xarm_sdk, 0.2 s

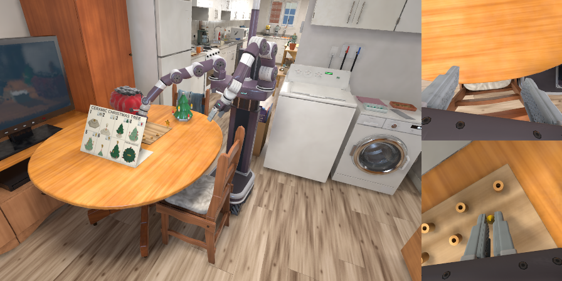R 548 -567 40, 45 -11 -89, -25 -97 0, 11. L 486 32 285, 2 -44 -90, -99 14 -9, 94. Base. Camera 1571 571 822, -77 -40 -50, -49 87 6
right.set_servo_cartesian([547.6, -566.5, 39.6, -179.8, -27.3, -14.3])
right.set_gripper_position(103)
left.set_servo_cartesian([486.0, 31.7, 285.1, -174.3, -25.7, -100.5])
left.set_gripper_position(850)
base.move(0.0, 0.0, 0.0)

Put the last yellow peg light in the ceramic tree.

right.set_servo_cartesian([547.7, -567.0, 40.8, -179.8, -27.3, -14.3])
right.set_gripper_position(0)
left.set_servo_cartesian([486.0, 31.7, 285.0, -174.3, -25.7, -100.5])
base.move(0.0, -0.1, 0.0)
